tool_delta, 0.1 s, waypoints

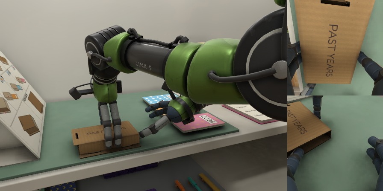R 1 268 606, -81 50 32, 29 -13 95, 119, tips 0 -69 146, 12 67 146, -12 67 146. L -99 265 552, -1 100 2, -35 -2 94, 93, tips 0 47 146, 12 -63 147, -12 -63 146. Base. Camera 300, 0 29 96, 100 2 0

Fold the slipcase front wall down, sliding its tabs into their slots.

R506513476499498497499t500500500i500500500m500500500 L501502500499500500486t500481498i500519501m500521501 B500500500
